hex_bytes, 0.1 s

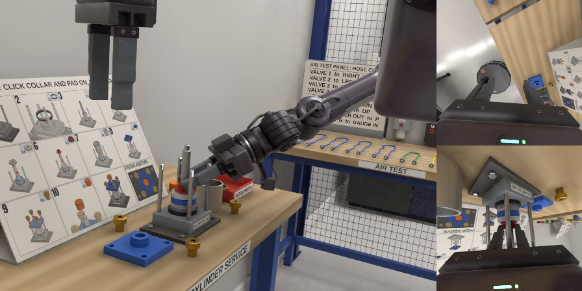R -40 267 871, -84 48 -26, 30 0 -95, 24. L -114 65 521, 0 100 0, -54 0 84, 62. Base. Camera 358, 2 21 98, 100 -8 0

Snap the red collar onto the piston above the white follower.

800800800800800800FCD800800800800800800703800800800
